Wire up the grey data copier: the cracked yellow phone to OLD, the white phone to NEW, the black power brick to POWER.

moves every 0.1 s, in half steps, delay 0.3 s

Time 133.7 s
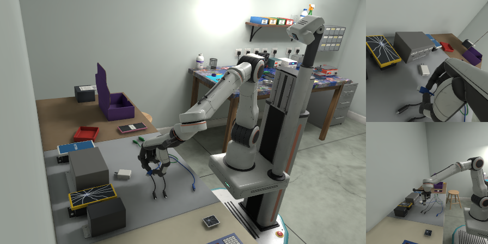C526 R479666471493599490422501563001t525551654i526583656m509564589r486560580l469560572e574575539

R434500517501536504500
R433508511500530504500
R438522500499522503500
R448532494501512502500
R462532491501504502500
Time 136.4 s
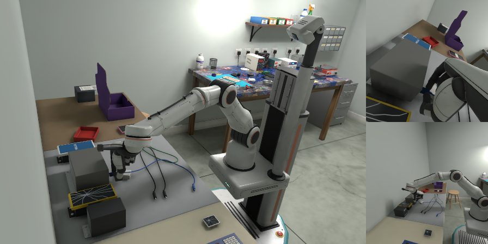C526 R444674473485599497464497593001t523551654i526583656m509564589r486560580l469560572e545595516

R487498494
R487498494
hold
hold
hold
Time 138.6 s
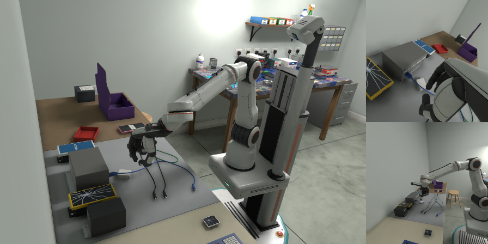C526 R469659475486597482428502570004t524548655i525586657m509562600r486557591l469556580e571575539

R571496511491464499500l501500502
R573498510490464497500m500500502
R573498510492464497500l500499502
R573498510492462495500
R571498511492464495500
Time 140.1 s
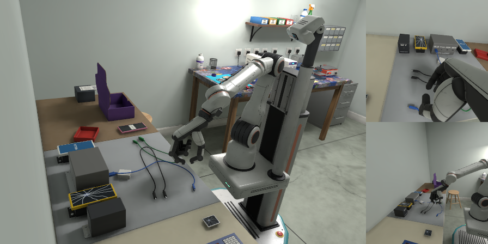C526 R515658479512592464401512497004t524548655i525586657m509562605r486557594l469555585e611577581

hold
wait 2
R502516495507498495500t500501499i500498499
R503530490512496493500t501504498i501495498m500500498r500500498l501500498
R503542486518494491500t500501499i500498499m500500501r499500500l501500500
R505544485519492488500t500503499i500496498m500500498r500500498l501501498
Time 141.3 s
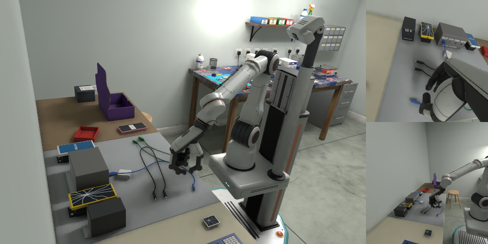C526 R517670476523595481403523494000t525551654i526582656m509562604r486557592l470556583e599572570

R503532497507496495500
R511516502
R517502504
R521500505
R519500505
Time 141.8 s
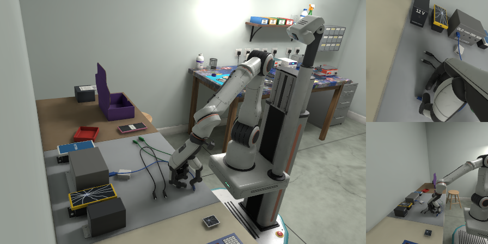C526 R518682473532595496405531492000t525551654i526583656m508562605r486557593l470556584e589571558

R517502506500500504500t500498501
R517506504498500507500
R514508503498500507500
R514502503500500504500t500499501
R514502503500500506500
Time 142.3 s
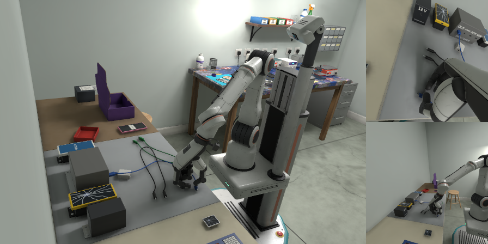C526 R523682474530595496405529492000t525551654i526583657m508562605r486557593l470556584e591571561

R512504504499500509500
R510504505499500509500
R508504503500500511500
R505506502t499498502
R503504503499500503500
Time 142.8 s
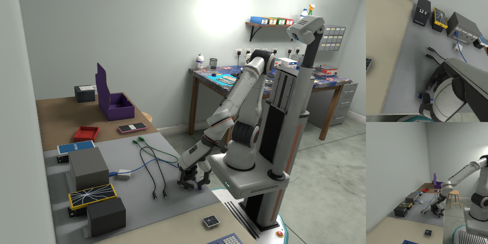C526 R526683474523597495403522491001t525551654i526583657m508562605r486557593l470556584e593571565

hold
Rt499496503
Rt499494503i500502500
R501496502t499493503
R503486503501498502500
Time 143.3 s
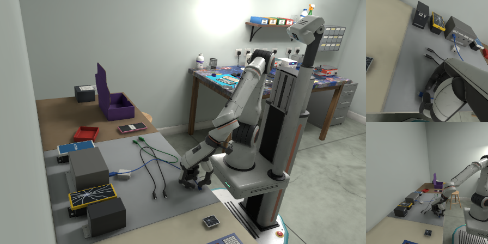C526 R527683475518598494402517491000t524552653i526583657m508562605r486557593l470556584e594572568

R505486502500498504500t500496502
R509494501498496507500t501500500
R511498502498496507500t501503499i499500500
R510496503498496507500
R504498500500498504500t500502499
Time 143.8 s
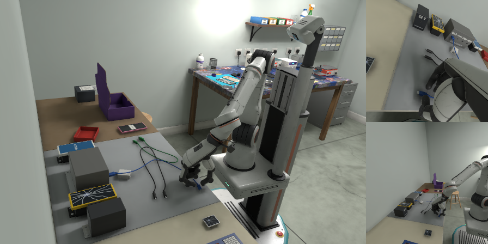C526 R527681475516599495402515490007t524545656i526585657m508562606r486557593l470556584e595572569

hold
Ri501500500
hold
R498498501500498500500t500502500i501497500
R493498498500494496500t500502499i500498499m500500499
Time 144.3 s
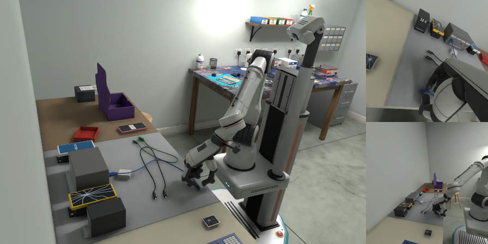C526 R529681475511599494401511488004t524548655i525585657m508562606r486557593l470556584e596572572

R488496496502488489500t501506497i500494497m500500496r500500497l500500498
R483496494502482484500t500501499i499499499m501500500r500500501l501500500
R479496491502480484500t500504499i500496499m500500499r500500498l501500499
R479496491504480483500t499499502i499502502m500500503r500500502l500500501
R482496492504480483500t500501500i500499500m500501500r499500500
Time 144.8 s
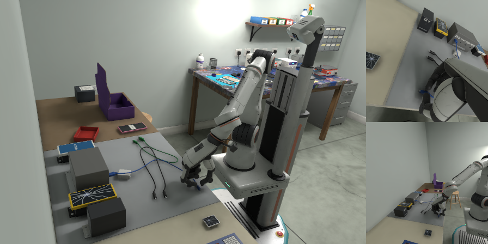C526 R527680474517598497403516481000t525552653i526581655m509562603r486557592l470556583e596572570

R485504495502486489500t500498501i500502501m500501502r500500501
R493514498502492493500
R503510503r500500501
R514502508
R519496510498500501500
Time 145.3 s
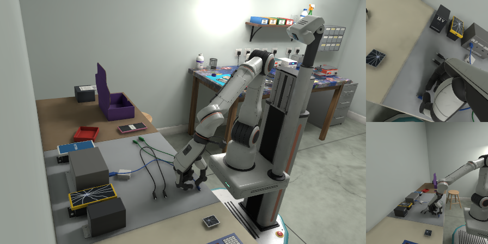C526 R523681472531595505411531466000t524552654i526583656m509562605r486557593l469556584e590571560

R517498511
R517502511499500503500
R516504509498500507500
R514504508497500508500
R511502506498500505500
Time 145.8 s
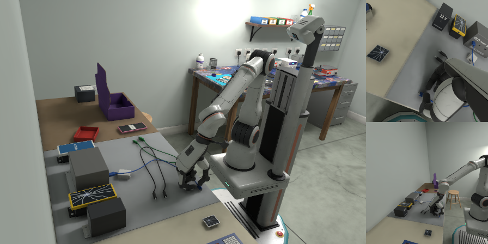C526 R527681474531595504411531466000t525551654i526583656m509562605r486557594l469556584e592571563

R511502506498500505500
R511504506497500508500
R509504507495500510500
R507502506495500510500
R505502502498500507500
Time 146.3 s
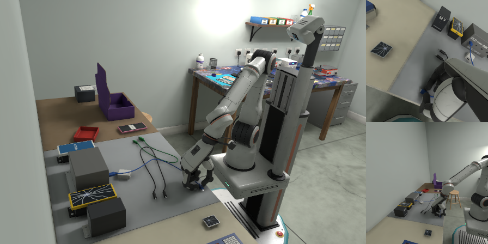C526 R530683475524597502409523465000t524551654i526583656m509562605r486557594l469556584e596572569

hold
hold
R499500503
R499500503498500501500t500503500i500498500
R501502504495500510500t500505500i500496500
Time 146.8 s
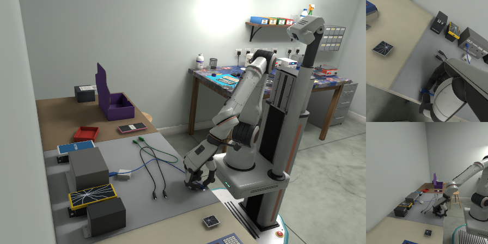C526 R531683476518598500408517465000t524551654i526583656m509562605r486557594l469556584e598572573

R502504506493500520500i500496500
R504504505495500515500t500501499i500499499r500500499
Rt500503498i500497498m500500497r500500497l501500498
Rt500502498m500499495r500500496l501501496
Rt500503499r500500496
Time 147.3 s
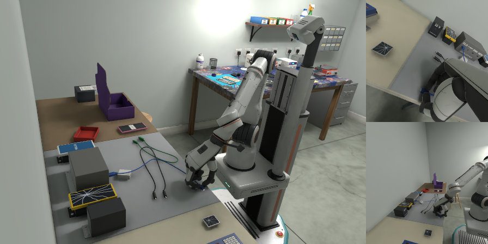C526 R531683476509599496407507464000t524553655i526582657m509562605r486557594l469556584e599573576

R499498503i501496498m500500495r500500496l500501496
R499494503
R501492502i501495498m500500496r500501497l500500497
R500490500m500500496r500501497l500501497
R500488500t501505498i501495498m500500496r500501497
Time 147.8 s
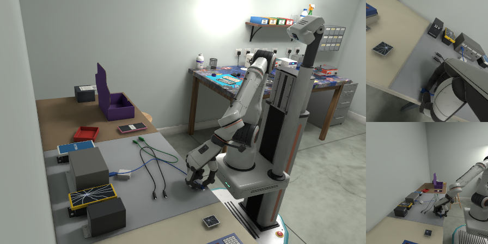C526 R531683476509600496407507464000t525553654i526582657m509562599r486557588l470557579e599574577

R498486501i501494497m500501496r500501496l501501497
hold
Rt501506497m500501497r500501497l500501497
hold
Rm500501498r499502498
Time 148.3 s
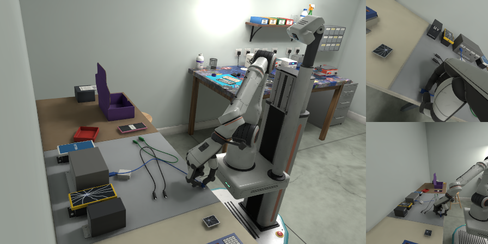C526 R531680476509600496407507464000t525553655i526581657m509563593r486558583l469558575e600574578

R501498502t500508496i501493496
Rt501510496i502491496m500500501r499501501l501499501
Ri502490495m500499503r500500502l501499502
Rt501511495
Rt501511495i501488494r500500501l501500502
Rt502512494
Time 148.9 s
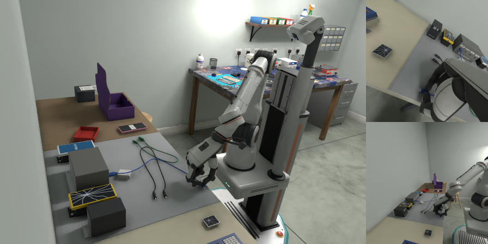C526 R531680476509600496407507464000t524553655i526581657m509563591r486560582l469558574e600574579

Rt502513494i503487493
R497500499
R491500493498508501500
R484498487499518503500t502514493i502486492m500500499r500500499l500500499
R479498480499524503500
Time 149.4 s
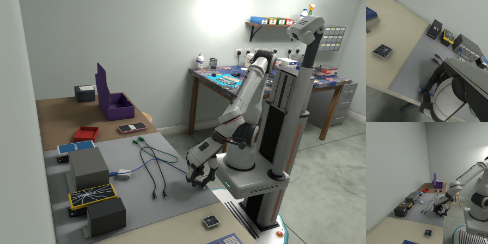C526 R531680476509600496407507464000t524553655i526581657m509563593r486560583l469558575e600574579

R476500477499528503500t502515492i502485491r500501498
R474500476501528504500
R474500478501528504500t502516491i502484490m500501499l501501499
R474500478500528504500
R476500477500528504500t502518491i503482490m500501498r500500498l500501499
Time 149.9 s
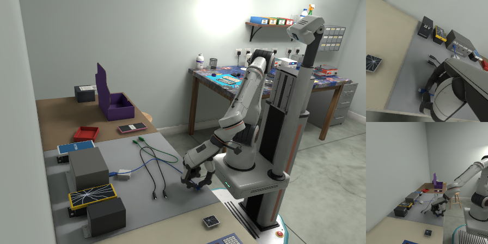C526 R526680471506600494402505483000t525553655i527581657m509563592r486560582l469558574e596572572

R476500477501528502500
R476502477501526502500
R483514485501516502500
R492522495501508502500
R498516501499504503500
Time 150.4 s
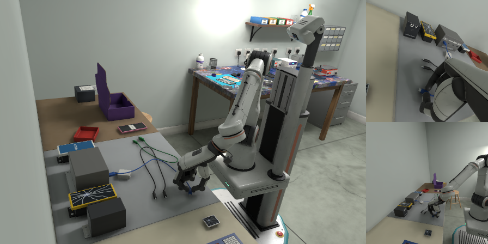C526 R519681465502600493401503510000t524553655i526581657m509564590r486561580l469560573e589571557

hold
hold
Rt502514493i503486492m500500499
Rt501505498i501495498m500500499
Rt500499500i500501500m500500501
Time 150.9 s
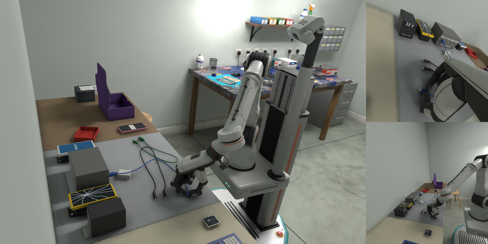C526 R517683463500600492401501517000t524553655i526581657m509564590r486561580l469560573e586571551

Rt500498500m500500501
Rt500497500i500503500
Ri499503500
Rt500498500
Ri499502501
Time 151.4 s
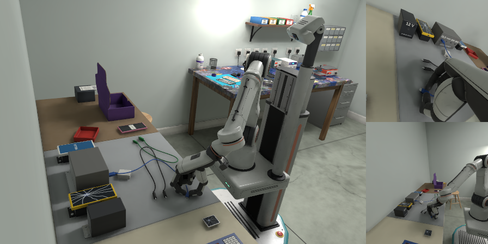C526 R517683463500600493401501517000t524552655i526582657m509564590r486561580l469560573e586571551

Ri499502501
R500502504492500501500
R500502504482500503500i499503501
R500500506476500505500i499503502
R500502506474500506500
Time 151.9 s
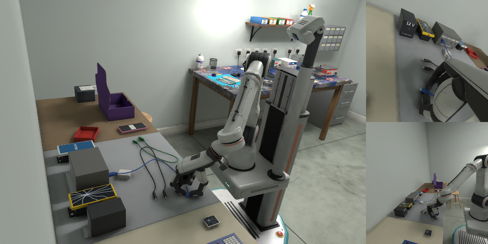C526 R517684463500600492401501517003t524549655i525583656m509564590r486561580l469560573e586571551

R498502507479500506500t500500501
R500502504484502504500
R499502503490502502500
hold
hold
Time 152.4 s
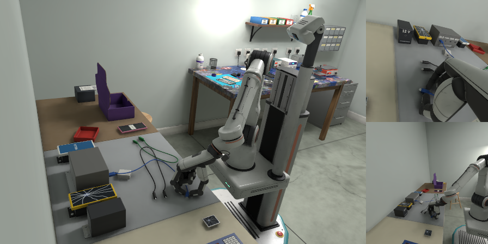C526 R517684463495596471401500517003t524549655i525585657m509564590r486561580l469560573e590571561

hold
Rt500503500i500498500m500498516r500497514l502496512
Rt501505500i501495500
Ri501494500r500498511
R501502502t500499499i500499499l500500502
Rt500501498i500498498m499500499r500500499l500500499
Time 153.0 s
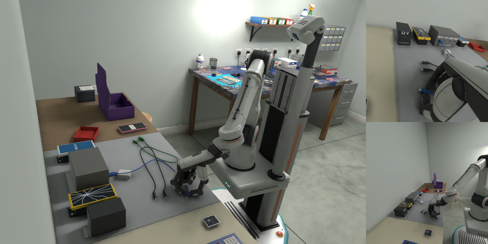C526 R517684463495595469401500517002t524550655i525585657m509563594r486559583l469558575e591571562

Rt500504497i500496497m500499495r500500496l500500496
Rt501506498i501495498r500500496l501501496
Rm500500495r500500496l501501496
Rt501504499m500500495r500500496l501501496
Rt500503499i500497499r500500496
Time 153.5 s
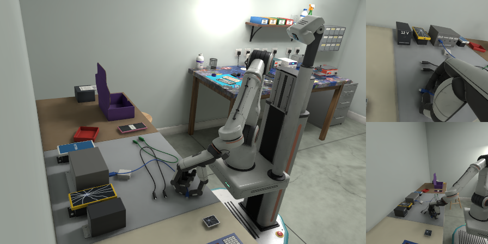C526 R517684463495595469401500517000t525552654i526582656m509562604r486557592l470555583e590571562

Rt500504498i500496498m500500496r500501496l500501497
R500496500m500500496r500501496l500501497
R500494500m500500496r500501496l500501497
R500490500t500502499i500498499m500501496r499501497l500501497
R499488503t500501500m500502498r499502499l500501499
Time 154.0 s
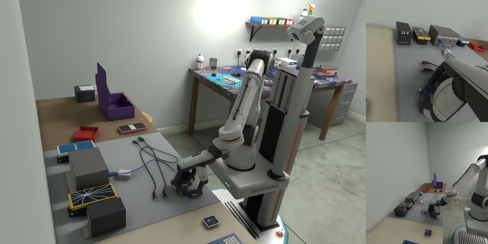C526 R517684463495595470401500517000t525552654i526582656m509562596r486558585l470557577e590571562

R499486503m500501501r499502501l500500501
R501486502m500500503r500501502l501499502
Rt500502499l501499502
R500496500
hold
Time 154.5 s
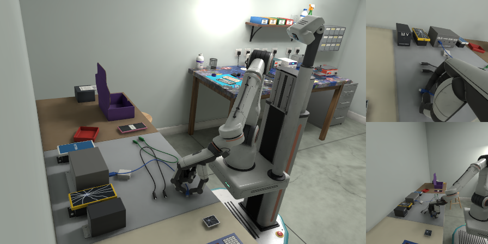C526 R517681463495595470401500517000t524551654i526582656m509563592r486560582l469558575e591571563

hold
R499494503t501503499m500500501r500499501l500500501
R499488503t501506498i501495498r499500500
R500490500t501508497i501493497m500501498r500501498l500501498
Rm500501496r500501497
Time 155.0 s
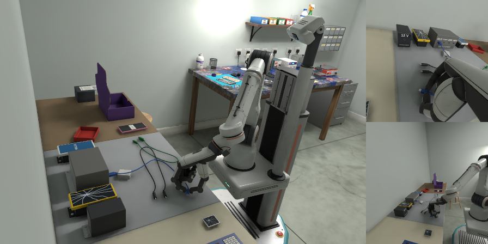C526 R517681463495595470401500517000t524552654i526582656m509563594r486560584l470558576e591571563

Rr500501496l501501497
Ri501493497m500501497l500501498
R499494503r499501498
R496470501
R492446501500504500500
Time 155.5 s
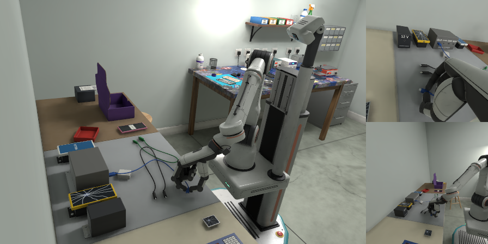C526 R517679462495595470401500517000t525553654i526582656m509563591r486560581l469559573e592571564

R473440497500514504500t501508496i502492496
R450452492498526507500
R435474489499534509500t501510495i502490495
R430492491501536508500t501512494i502489494
R425500490502538510500t501514493i502487493
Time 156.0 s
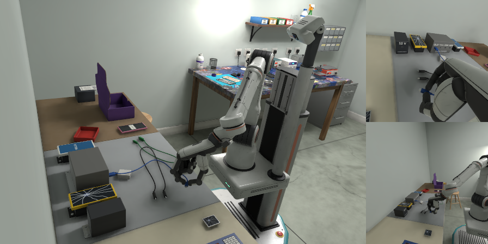C526 R514670462492595469402499522000t525553654i526581656m509564589r485561580l468560573e592571566

R425502490502538512500t501515493i502486493
R429502489502538512500t502515493i503485492
R427502488502538510500
R427500488502538512500t501512494i503483490
R427500488504538511500
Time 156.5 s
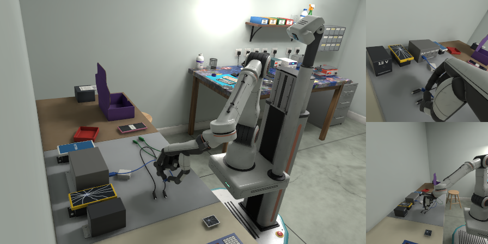C526 R494666460475594476415491553000t525556652i526581657m509564589r485561580l468560573e583572548

R427500488504536511500
R425504488504536509500
R430516486503528507500
R437528481503518507500
R450532483502510506500
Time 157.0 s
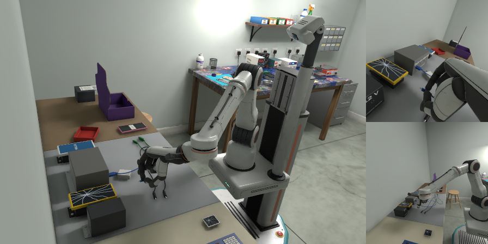C526 R471666457460591492443482580000t525557653i526581657m509564589r485561580l468560573e566583520

R466528485
R484514493
hold
R501496502t502510496i504485490m500500499r500501499l501500499
Rt501505498i502488492r500501498
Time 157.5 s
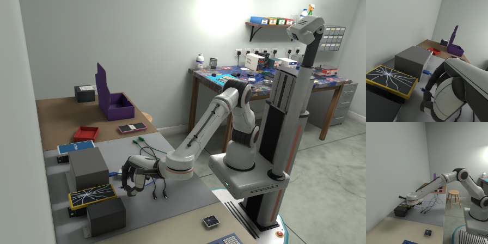C526 R457673453456590499455479587000t525557653i526581657m509564589r485561580l468560573e558593510

Rt500502499i501492494m500500499
hold
hold
R501496504r500501500
hold
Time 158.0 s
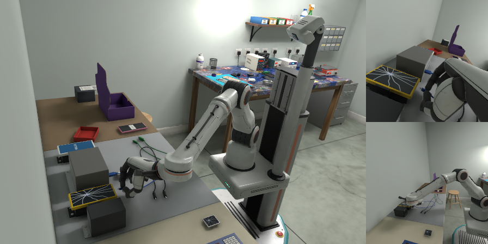C526 R457674452456590499455479587000t525555653i526580657m509564588r485561579l469560572e557593510

hold
hold
R503498501509498501500
R502498499518498502500
R503500497525496503500t501504499i502492495m500500501
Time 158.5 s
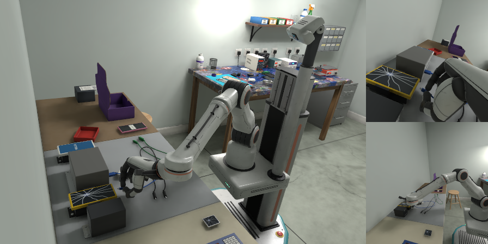C526 R457673453456590499454479586000t525555653i526580656m509564588r486562579l469560572e558593510

R502500499527496504500t501506499i502490494
R502500499528496506500t501508498i502488493
R501500497529498508500t501510497i503487492
R503500497531498507500t501511495i503485490
R503500497531498507500t501513495i503483489
